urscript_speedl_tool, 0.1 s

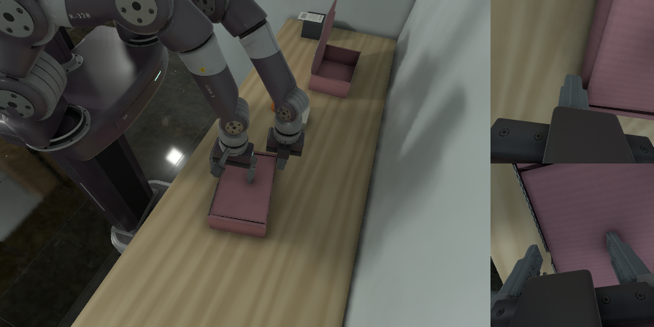R -32 630 435, -4 100 1, 98 4 -21, 88. L 110 649 487, 1 100 -1, -98 1 20, 0. Base. Camera 714, 0 80 60, 100 0 0

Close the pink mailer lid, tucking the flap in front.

speedl(in_tool([-0.003, -0.024, -0.147, -0.01, 0.36, 0.07]), a=5) # right
rq_move(14) # right
speedl(in_tool([-0.002, -0.006, 0.004, 0.00, 0.00, 0.00]), a=5) # left
rq_move(254) # left
set_base([0.000, 0.000, 0.00])
